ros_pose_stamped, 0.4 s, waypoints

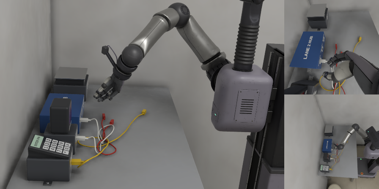R 534 -39 148, 73 22 -65, -28 -77 -58, 23, tips 12 21 105, 20 57 105, 6 57 105, -8 33 56. Base. Camera 495 1254 649, -8 -93 -35, -100 6 6
pose: {position: {x: 0.5342, y: -0.0393, z: 0.1475}, orientation: {x: -0.872, y: 0.253, z: -0.352, w: 0.229}}
gripper: {position: 0.0230}
thumb: {thumb_x: 0.0123, thumb_y: 0.0214, thumb_z: 0.1045}
index: {index_x: 0.0202, index_y: 0.0571, index_z: 0.1050}
middle: {middle_x: 0.0057, middle_y: 0.0570, middle_z: 0.1054}
ring: {ring_x: -0.0083, ring_y: 0.0334, ring_z: 0.0558}
base: {forward: 0.0000, left: 0.0000, turn_left: 0.000}

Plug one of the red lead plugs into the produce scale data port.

pose: {position: {x: 0.5244, y: -0.1023, z: 0.1253}, orientation: {x: -0.860, y: 0.399, z: -0.317, w: 0.029}}
gripper: {position: 0.0229}
thumb: {thumb_x: 0.0125, thumb_y: 0.0212, thumb_z: 0.1045}
middle: {middle_x: 0.0057, middle_y: 0.0564, middle_z: 0.1051}
ring: {ring_x: -0.0083, ring_y: 0.0330, ring_z: 0.0553}
